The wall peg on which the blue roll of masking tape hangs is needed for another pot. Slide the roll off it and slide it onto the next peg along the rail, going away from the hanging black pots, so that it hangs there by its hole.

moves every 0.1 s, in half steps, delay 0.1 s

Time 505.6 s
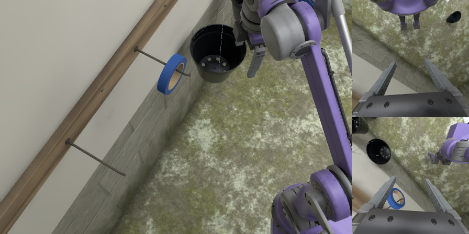C568 R540704370500600500524500403080e578684287 L515697235500600500524500403080e594685208

hold
R489502507499494502500
R471508518496486507500
R455512527492478512500
R446514535489470513500
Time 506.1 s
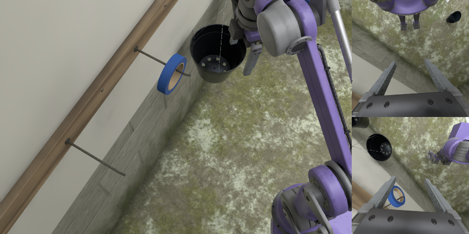C568 R536705373497600498531499405080e577684290 L515697235500600500524500403080e594685208

R444514534489468515500
R445514532489466515480
R448514529488466517500
R448516529488466517500
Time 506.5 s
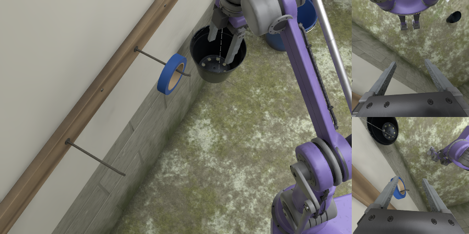C568 R525708380488598487553496416060e572685302 L515697235500600500524500403080e594685208

R450516530489468515500
R449518527489468515500
R448524525488466517500
R446528524488466517500
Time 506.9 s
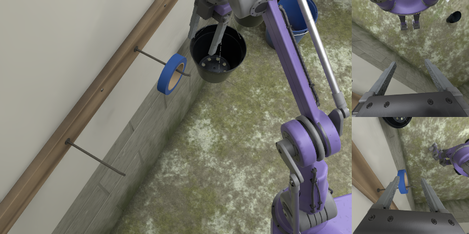C568 R514711386481595475573496432060e567689315 L515697235500600500524500403080e594685208

R454530516489472513500
R466532506492478510500
R482524498496486507500
R492510497
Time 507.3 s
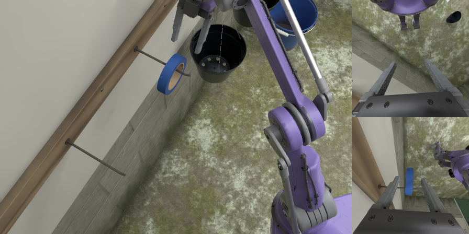C568 R505718389479591464585499448060e563693324 L515697235500600500524500403080e594685208

hold
hold
R501502498
R498516493
R492534487
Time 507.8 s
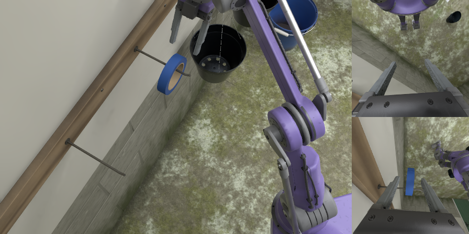C568 R504719388478591464586500449060e563693324 L515697235500600500524500403080e594685208

R487548481
R486556479
R490548480
R492534485500500500460
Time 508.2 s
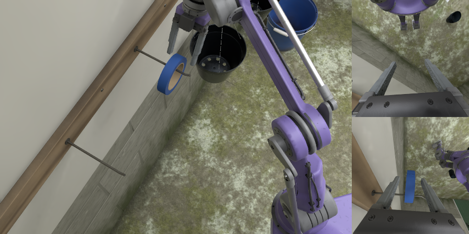C568 R502728385478591464586500448060e564690318 L515697235500600500524500403080e594685208

R496518492500500500460
R499508497500500500460
R500502500500500500460
R500500500500500500463
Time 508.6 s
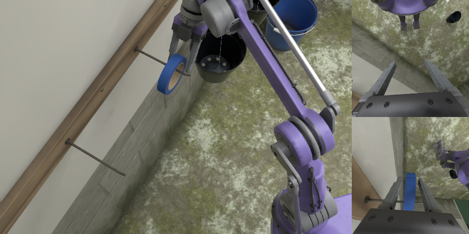C568 R501733383478591464586500448037e564689315 L515697235500600500524500403080e594685208

hold
hold
hold
hold
R508484496
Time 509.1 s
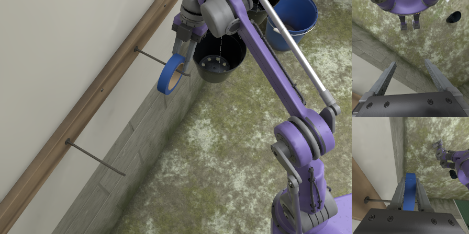C568 R501733383478591464586500448025e564689315 L515697235500600500524500403080e594685208

R518470489
R532468481
R545474473
R563484462
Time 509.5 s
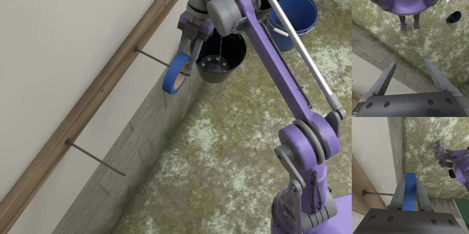C568 R506728380478591464586500448025e566688313 L515697235500600500524500403080e594685208

R573494452
R559498444
R534500435
R501500420
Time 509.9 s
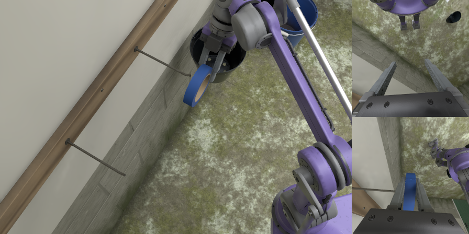C568 R519727369478591464586500448025e573685299 L515697235500600500524500403080e594685208

R474500407
R456498403
R449498405
R446498408
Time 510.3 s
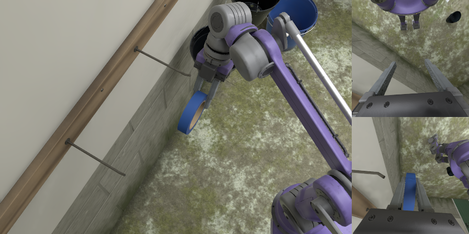C568 R513727349479591464586500449025e579684286 L515697235500600500524500403080e594685208

R444500408
R444500408
R442498407
R441498411
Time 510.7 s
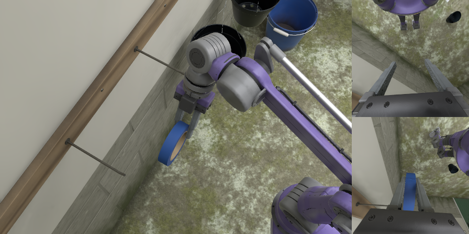C568 R501727329479591464586500449025e587685280 L515697235500600500524500403080e594685208

R439498412
R435498422
R433498436
R442500458
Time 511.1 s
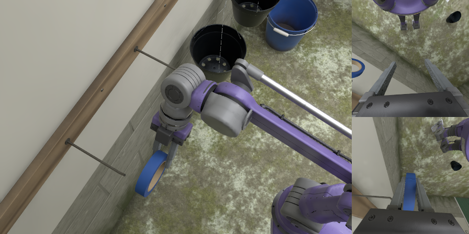C568 R488727312479591464586500449025e590684283 L515697235500600500524500403080e594685208

R456500479
R477498492
hold
hold
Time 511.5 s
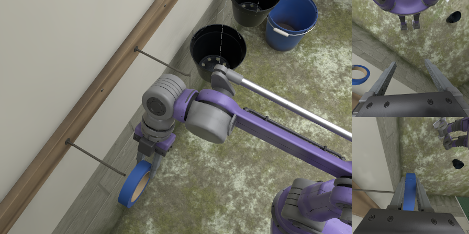C568 R480727307479591464586500448025e587684286 L515697235500600500524500403080e594685208

hold
R484500510
R468500519
R450500530
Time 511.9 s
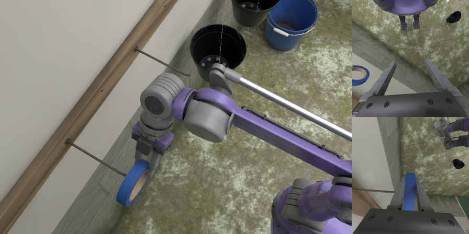C568 R478727308478591464586500448025e585684287 L515697235500600500524500403080e594685208

R439502539
R436508540
R442514535
R461520523
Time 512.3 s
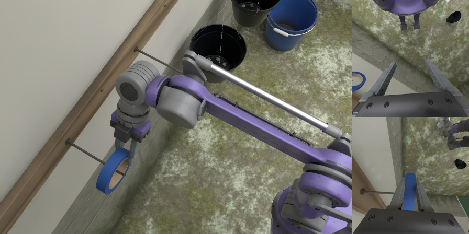C568 R466728316479591463586499449025e573685293 L515697235500600500524500403080e594685207

R482522511
R495520503
R500516500
R500510500
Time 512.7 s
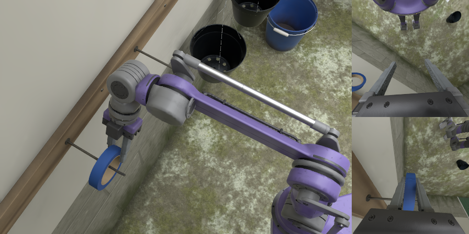C568 R462732318478591464586500448025e568686296 L515697235500600500524500403080e594685208

R500504500
hold
hold
R500500500500500500516
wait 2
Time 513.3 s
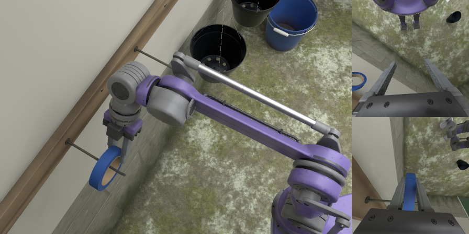C568 R462733318478590463586500448025e568686296 L515697235500600500524500403080e594685208

hold
hold
hold
R503492503500500500519
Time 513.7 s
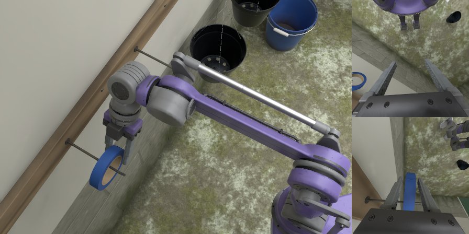C568 R462733318478590463586500448041e568686296 L515697235500600500524500403080e594685208

R506476508
R511456518
R516436527
R526428523
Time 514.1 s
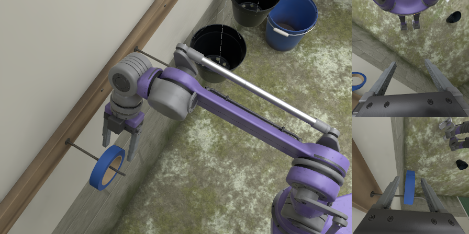C568 R464727321478591463586500448060e568686296 L515697235500600500524500403080e594685208

R540432511
R558444496
R577456477
R583470466
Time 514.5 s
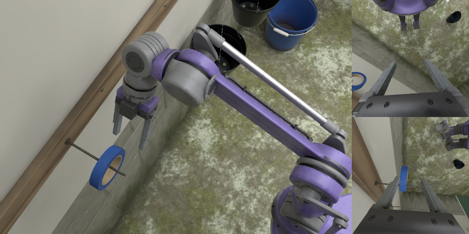C568 R474713323478590464586500448060e570685296 L515697235500600500524500403080e594685208

R580480461
R566488467500500500520
R546492477
R525496487
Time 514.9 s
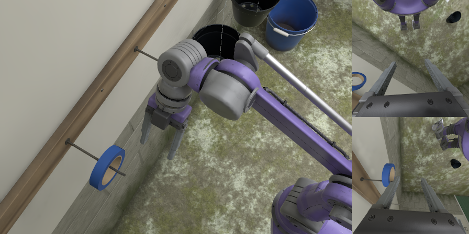C568 R489709315477590464586501448065e583684287 L515697235500600500524500403080e594685208

hold
hold
R500500500
R500500500
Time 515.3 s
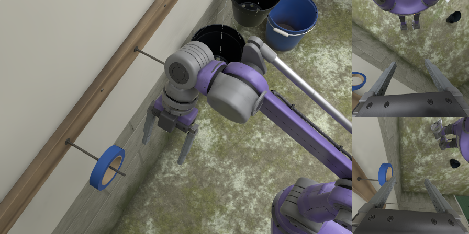C568 R491709314478590464586500448080e586684285 L515697235500600500524500403080e594685208

hold
hold
hold
hold
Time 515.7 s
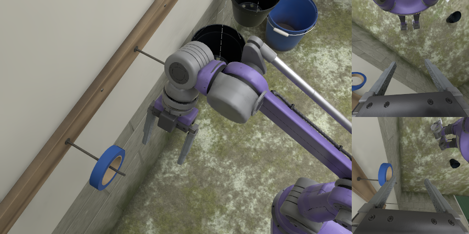C568 R492709314478590464586500448080e586684285 L515697235500600500524500403080e594685208

hold
hold
hold
hold
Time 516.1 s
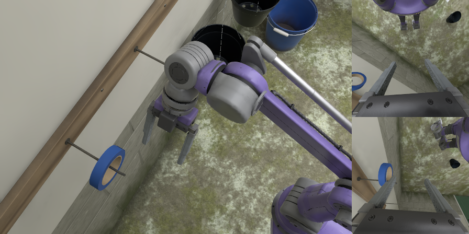C568 R492709314478590464586500448080e586684285 L515697235500600500524500403080e594685208

done
